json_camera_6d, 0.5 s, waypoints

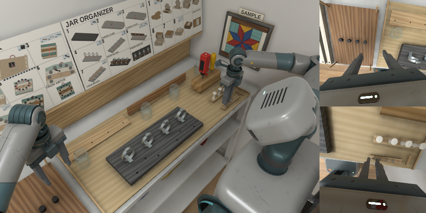R 347 -32 1235, 0 73 68, 72 -47 51, 20. L -345 218 796, 0 73 68, 51 -59 63, 77. Base. Camera 887, 0 -73 -68
{"right": {"position": [0.347, -0.032, 1.235], "rotation": [-0.697, -0.491, 0.523, 0.717, -0.473, 0.511], "gripper": 0.020}, "left": {"position": [-0.345, 0.218, 0.796], "rotation": [-0.861, -0.345, 0.373, 0.508, -0.591, 0.627], "gripper": 0.077}, "base": [0.000, 0.000, 0.000]}

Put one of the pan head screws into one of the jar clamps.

{"right": {"position": [0.348, -0.010, 1.257], "rotation": [-0.703, -0.482, 0.523, 0.711, -0.482, 0.512], "gripper": 0.020}, "left": {"position": [-0.344, 0.218, 0.796], "rotation": [-0.862, -0.347, 0.370, 0.507, -0.588, 0.630], "gripper": 0.077}, "base": [0.000, 0.000, 0.000]}
